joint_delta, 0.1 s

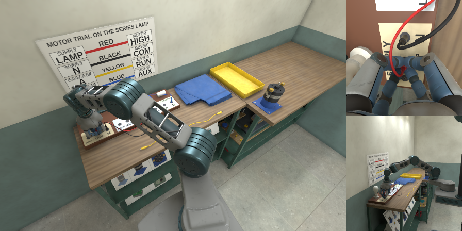R joints 17 -56 53 66 7 53 -108, 651 260 52, 15 2 -99, -77 63 -10, 4, tips 0 -12 157, 11 0 157, 0 12 157, -13 0 158. Torso joints 579. Base. Camera 10 128 750, 60 -29 -74, -44 -90 0

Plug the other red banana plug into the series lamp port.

R499501501501500501499496t500509494i486500490m500485490r517500489 B500500500
